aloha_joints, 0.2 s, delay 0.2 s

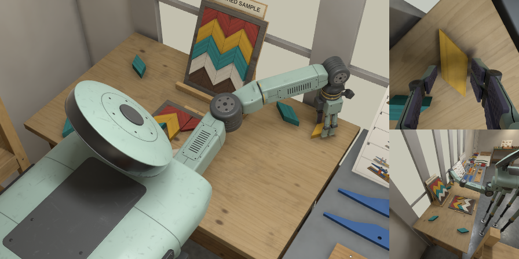R joints -9 100 88 50 83 98 -4, 867 -196 882, 0 0 -100, -62 -78 0, 55. Torso joints 587. Base. Camera -324 -541 2177, 54 40 -74, 57 -82 -3
[-0.149, 1.753, 1.535, 0.874, 1.449, 1.715, -0.068, 0.46, 0.587, 0.000, 0.000, 0.000]

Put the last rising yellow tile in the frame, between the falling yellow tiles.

[-0.148, 1.753, 1.535, 0.874, 1.449, 1.715, -0.068, 0.32, 0.587, 0.000, 0.000, 0.000]
